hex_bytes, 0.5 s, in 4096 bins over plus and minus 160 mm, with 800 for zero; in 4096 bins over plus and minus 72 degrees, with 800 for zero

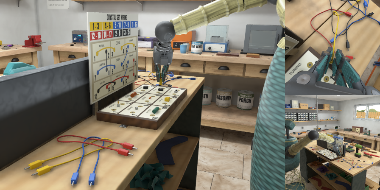R 89 265 1262, -3 90 44, 100 0 7, 12. Base. Camera 1219, 0 27 96, 100 -2 0

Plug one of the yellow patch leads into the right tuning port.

8557BB69E8247A77AAFB0800800800
